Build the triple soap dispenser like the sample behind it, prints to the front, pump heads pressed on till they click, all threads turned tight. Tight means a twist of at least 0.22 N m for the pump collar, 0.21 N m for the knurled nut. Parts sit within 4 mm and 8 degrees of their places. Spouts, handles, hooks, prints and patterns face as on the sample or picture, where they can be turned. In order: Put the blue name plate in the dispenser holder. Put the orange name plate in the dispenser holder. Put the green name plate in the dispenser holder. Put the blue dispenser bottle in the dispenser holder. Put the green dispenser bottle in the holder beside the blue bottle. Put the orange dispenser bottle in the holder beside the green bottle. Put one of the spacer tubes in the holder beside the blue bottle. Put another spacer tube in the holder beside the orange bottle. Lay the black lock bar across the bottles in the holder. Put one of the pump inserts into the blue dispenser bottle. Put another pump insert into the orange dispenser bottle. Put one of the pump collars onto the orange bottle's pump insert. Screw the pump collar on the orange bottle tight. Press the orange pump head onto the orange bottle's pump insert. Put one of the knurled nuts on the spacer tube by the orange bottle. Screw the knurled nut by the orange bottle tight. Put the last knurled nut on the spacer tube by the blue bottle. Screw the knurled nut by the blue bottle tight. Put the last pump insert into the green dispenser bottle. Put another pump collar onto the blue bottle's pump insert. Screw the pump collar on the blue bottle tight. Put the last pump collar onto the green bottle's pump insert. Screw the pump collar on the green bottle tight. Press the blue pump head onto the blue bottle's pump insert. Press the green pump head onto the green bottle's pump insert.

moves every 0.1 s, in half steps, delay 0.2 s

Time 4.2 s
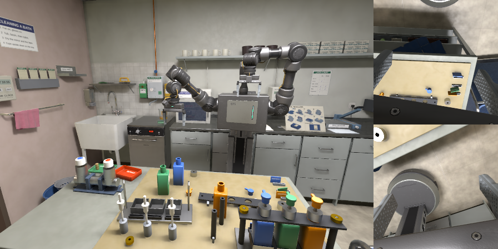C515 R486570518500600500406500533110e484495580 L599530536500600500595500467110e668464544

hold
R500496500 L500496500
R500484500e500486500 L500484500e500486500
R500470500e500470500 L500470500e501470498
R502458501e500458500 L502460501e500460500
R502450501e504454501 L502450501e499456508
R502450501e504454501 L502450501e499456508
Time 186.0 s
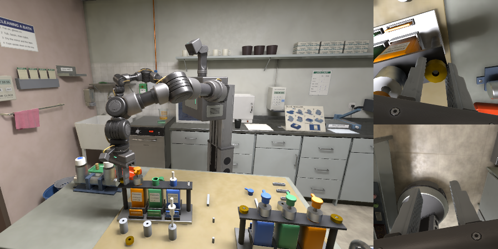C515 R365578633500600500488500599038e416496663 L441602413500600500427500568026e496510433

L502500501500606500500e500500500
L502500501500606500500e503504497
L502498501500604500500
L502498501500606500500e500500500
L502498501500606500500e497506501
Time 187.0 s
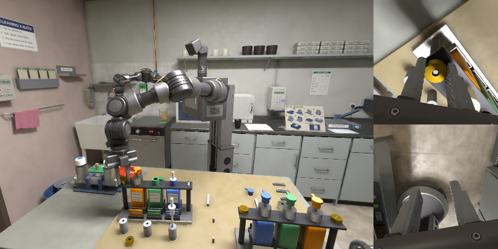C515 R365578633500600500488500599038e416496663 L441602413500600500592500540026e496508434

hold
hold
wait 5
L502496501500500500511
hold
hold
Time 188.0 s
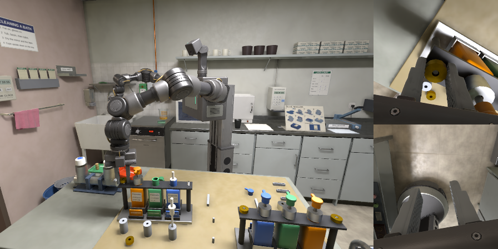C515 R365578633500600500488500599038e416496663 L441602413500600500597500523026e496507434

hold
L500500500500476500500
L500502500500434500500
L500502500500404500500
L500500500500398500500
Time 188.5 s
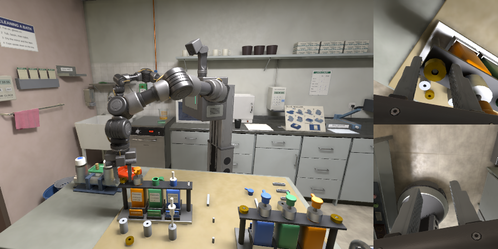C515 R365578633500600500488500599038e416496663 L441601413500600500595500530037e496507434

L500500500500396500500
L500500500500394500500
L500500500500396500500
L500500500500396500500
L500500500500394500500e501510498
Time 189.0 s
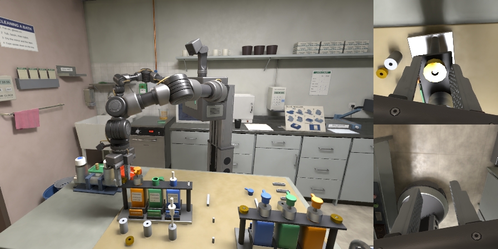C515 R365578633500600500488500599038e416496663 L441601413500600500522500598037e497514432

L502500501500396500500e500498500
L500498500500396500500
L500498500500396500500e500500500
L500500500500396500500e500496500
L500500500500396500500
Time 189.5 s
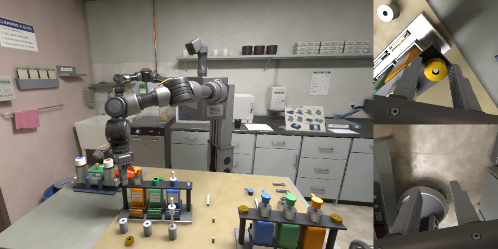C515 R365578633500600500488500599038e416496663 L441601413500600500430500571037e497515432

L500500500500396500500e497498503
L502500501500396500500
L499498502500396500500e500496500
L502500501500394500500e500496500
L500500500500394500500
